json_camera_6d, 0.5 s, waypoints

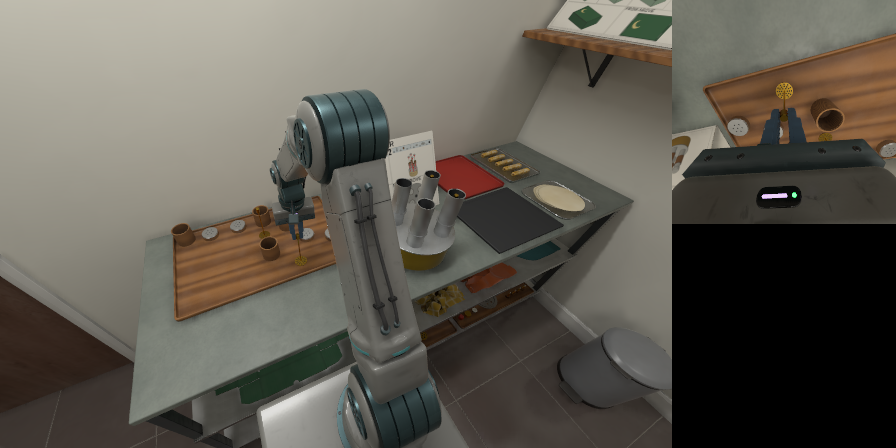R -118 32 804, 0 71 70, -96 19 -19, 11. Base. Head -23 44. Camera 1545, 0 -71 -70
{"arm": {"position": [-0.118, 0.032, 0.804], "rotation": [0.267, 0.676, -0.687, -0.964, 0.188, -0.189], "gripper": 0.011}, "base": [0.000, 0.000, 0.000], "head": [-0.403, 0.775]}

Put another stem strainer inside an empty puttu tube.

{"arm": {"position": [-0.110, 0.009, 0.782], "rotation": [0.267, 0.676, -0.687, -0.964, 0.188, -0.190], "gripper": 0.000}, "base": [0.000, 0.000, 0.000], "head": [-0.403, 0.775]}
